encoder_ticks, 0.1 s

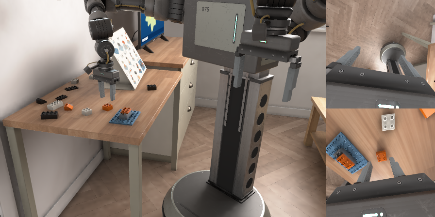R joints 101 53 -123 124 -66 -7 -36, 405 -351 64, 0 1 -100, 24 -97 -1, 50. L joints -37 136 44 114 -72 30 150, 458 370 308, 0 0 -100, 0 -100 0, 110. Torso joints 680. Base. Camera 1037 659 516, -64 -66 -40, -73 69 2
3198,2649,650,3461,1298,1965,1639,50,1630,3591,2548,3347,1234,2393,3753,110,680,0,0,2048

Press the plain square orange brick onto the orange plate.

3177,2650,647,3452,1308,1943,1639,50,1630,3591,2549,3348,1233,2393,3753,110,680,0,0,2048
